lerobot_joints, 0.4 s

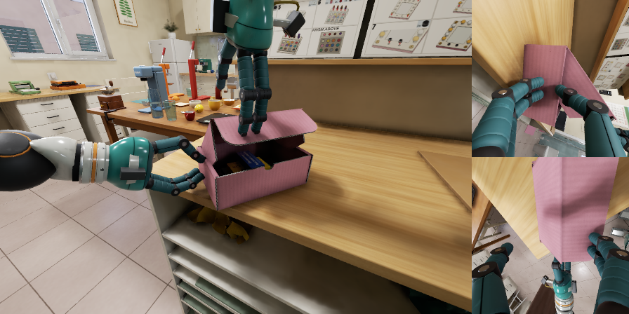R joints 99 53 -80 108 -102 75 67, 507 -89 1010, 38 6 -92, -91 -18 -38, 120, tips 0 -69 146, 12 68 147, -12 68 146. L joints 54 47 -64 93 -65 15 -55, 513 -13 884, 34 -87 -35, 13 -32 94, 17, tips 0 16 145, 12 -18 147, -12 -18 147. Torso joints 483. Base. Head -13 28. Camera 196 -20 1067, 86 -20 -47, -23 -97 0
{"right_j1.pos": 98.9, "right_j2.pos": 53.5, "right_j3.pos": -80.0, "right_j4.pos": 107.6, "right_j5.pos": -102.0, "right_j6.pos": 74.5, "right_j7.pos": 67.4, "right_grip.pos": 95, "right_thumb_x.pos": 0.0, "right_thumb_y.pos": -69.0, "right_thumb_z.pos": 146.0, "right_index_x.pos": 11.5, "right_index_y.pos": 67.5, "right_index_z.pos": 146.6, "right_middle_x.pos": -11.5, "right_middle_y.pos": 67.8, "right_middle_z.pos": 146.5, "left_j1.pos": 54.3, "left_j2.pos": 46.6, "left_j3.pos": -64.2, "left_j4.pos": 93.4, "left_j5.pos": -65.3, "left_j6.pos": 15.2, "left_j7.pos": -55.3, "left_grip.pos": 13, "left_thumb_x.pos": 0.0, "left_thumb_y.pos": 15.9, "left_thumb_z.pos": 144.7, "left_index_x.pos": 11.5, "left_index_y.pos": -18.0, "left_index_z.pos": 146.8, "left_middle_x.pos": -11.5, "left_middle_y.pos": -18.1, "left_middle_z.pos": 146.6, "t1.pos": 483.4, "forward.pos": 0.0, "left.pos": 0.0, "turn_left.pos": 0.0, "pan.pos": -13.1, "tilt.pos": 27.9}

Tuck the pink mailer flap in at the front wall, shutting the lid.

{"right_j1.pos": 96.3, "right_j2.pos": 54.1, "right_j3.pos": -82.5, "right_j4.pos": 110.3, "right_j5.pos": -109.1, "right_j6.pos": 70.8, "right_j7.pos": 71.3, "right_grip.pos": 95, "right_thumb_x.pos": 0.0, "right_thumb_y.pos": -69.0, "right_thumb_z.pos": 146.0, "right_index_x.pos": 11.5, "right_index_y.pos": 67.6, "right_index_z.pos": 146.5, "right_middle_x.pos": -11.5, "right_middle_y.pos": 67.9, "right_middle_z.pos": 146.4, "left_j1.pos": 54.4, "left_j2.pos": 46.2, "left_j3.pos": -64.8, "left_j4.pos": 92.6, "left_j5.pos": -65.4, "left_j6.pos": 15.6, "left_j7.pos": -55.2, "left_grip.pos": 2, "left_thumb_x.pos": 0.0, "left_thumb_y.pos": 6.3, "left_thumb_z.pos": 141.1, "left_index_x.pos": 11.5, "left_index_y.pos": -18.2, "left_index_z.pos": 146.6, "left_middle_x.pos": -11.5, "left_middle_y.pos": -18.3, "left_middle_z.pos": 146.6, "t1.pos": 483.5, "forward.pos": 0.1, "left.pos": 0.2, "turn_left.pos": 0.0, "pan.pos": -13.0, "tilt.pos": 28.0}
